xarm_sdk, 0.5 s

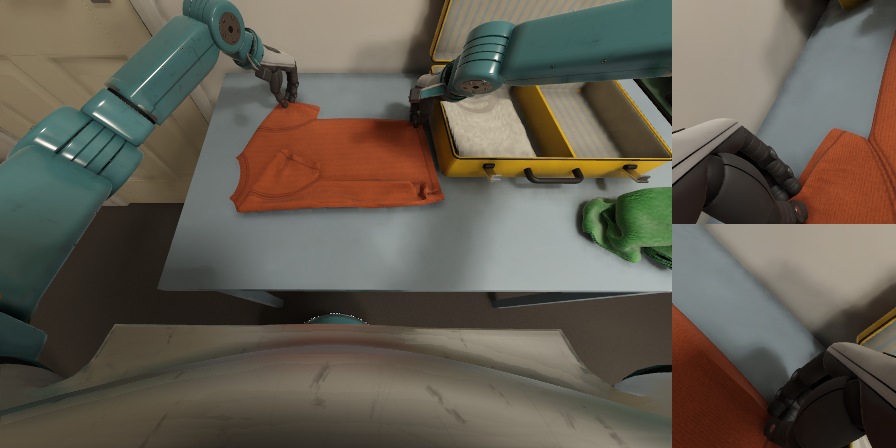R 645 -189 15, 0 0 -100, 100 4 0, 1, tips 16 41 123, 21 56 124, 4 57 124. L 715 130 16, 0 0 -100, -84 55 0, 6, tips 15 -35 124, 21 -56 125, 4 -56 125. Base. Head 1 66. Camera 195 1 408, 41 0 -91, 1 -100 0
right.set_servo_cartesian([645.4, -188.9, 14.9, -179.9, -0.1, 92.2])
right.set_gripper_position(10)
right.move_thumb(15.8, 40.6, 122.5)
right.move_index(21.2, 56.1, 124.2)
right.move_middle(4.2, 57.3, 124.3)
left.set_servo_cartesian([714.8, 129.8, 16.3, -179.9, -0.1, -123.3])
left.set_gripper_position(57)
left.move_thumb(15.3, -34.6, 124.4)
left.move_index(20.9, -56.0, 125.4)
left.move_middle(3.6, -56.2, 125.1)
base.move(0.0, 0.0, 0.0)
head.move(0.6, 66.0)

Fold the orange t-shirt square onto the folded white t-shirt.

right.set_servo_cartesian([644.4, -189.3, 13.6, -179.9, -0.1, 92.2])
right.set_gripper_position(0)
right.move_thumb(15.8, 46.0, 121.2)
right.move_index(20.3, 52.0, 123.3)
right.move_middle(4.2, 54.0, 123.4)
left.set_servo_cartesian([712.3, 131.7, 15.3, -180.0, -0.1, -123.3])
left.set_gripper_position(0)
left.move_thumb(15.2, -43.7, 124.8)
left.move_index(21.0, -47.4, 124.8)
left.move_middle(4.1, -46.8, 125.3)
base.move(0.0, -0.2, 0.0)
